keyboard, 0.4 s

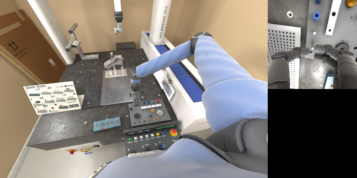R 11 814 528, 0 100 0, 23 0 -97, 12, tips 0 -18 159, 15 17 160, -15 16 160. Base. Camera 872, 0 75 66, 100 0 0

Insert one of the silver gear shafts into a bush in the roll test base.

> f10
